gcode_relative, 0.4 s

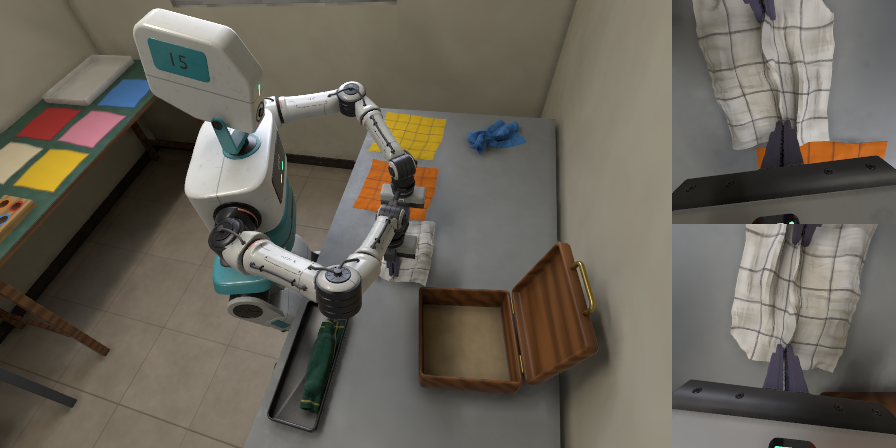R 424 -169 13, 0 0 -100, 95 -30 0, 4. L 476 1 14, 0 0 -100, -95 30 0, 2. Base. Camera 380 -800 1052, -9 63 -77, 99 -3 -15

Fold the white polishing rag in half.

T1 G91 G1 X-0.7 Y0.7 Z4.9 A0.0 B0.0 C0.0 S0.0
T2 G91 G1 X0.2 Y0.7 Z3.8 A0.0 B-0.1 C0.0 S0.0
